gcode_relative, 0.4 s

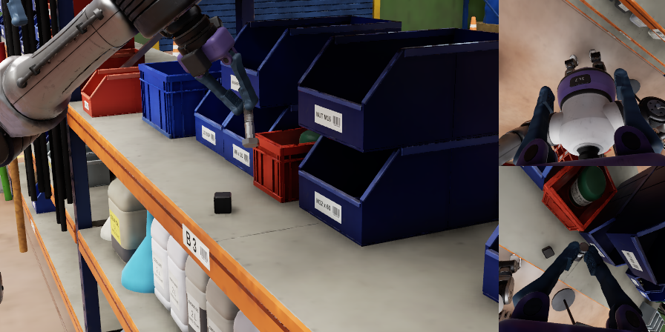R 362 -486 180, 32 -45 -83, -24 -89 39, 10. L 305 -48 315, 0 0 -100, 0 -100 0, 100. Camera -739 -949 405, 89 37 -27, 38 -93 -2

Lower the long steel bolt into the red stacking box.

T1 G91 G1 X59.4 Y-7.6 Z14.6 A13.8 B-15.9 C-14.8 S0.0
